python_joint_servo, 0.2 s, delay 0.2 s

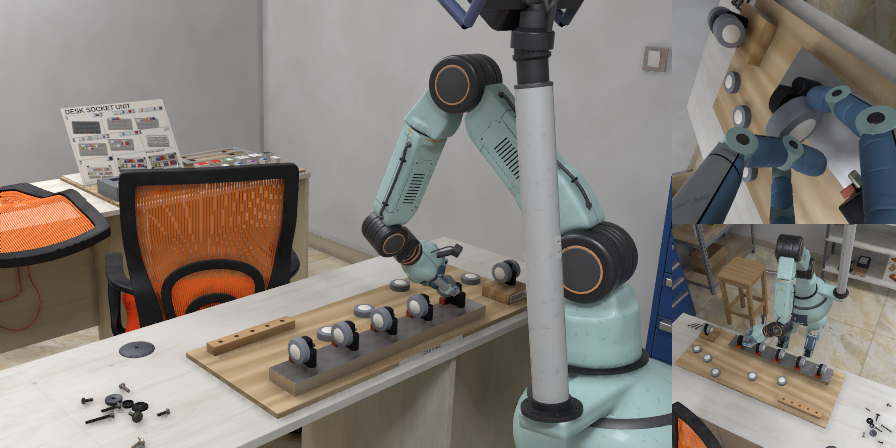R joints -10 29 121 -68 60 -23, 377 -131 115, 0 -80 -60, -1 60 -80, 44, tips 0 24 115, 30 12 149, -30 14 150. Torso joints 214. Base. Camera -651 1129 748, 71 -64 -30, -67 -75 2
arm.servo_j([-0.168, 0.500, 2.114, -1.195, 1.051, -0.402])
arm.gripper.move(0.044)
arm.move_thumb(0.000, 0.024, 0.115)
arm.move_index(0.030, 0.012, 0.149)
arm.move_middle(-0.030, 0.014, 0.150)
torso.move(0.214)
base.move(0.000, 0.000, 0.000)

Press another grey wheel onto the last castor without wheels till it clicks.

arm.servo_j([-0.166, 0.529, 2.108, -1.204, 1.040, -0.381])
arm.gripper.move(0.029)
arm.move_thumb(0.000, 0.024, 0.114)
arm.move_index(0.015, 0.009, 0.146)
arm.move_middle(-0.015, 0.011, 0.146)
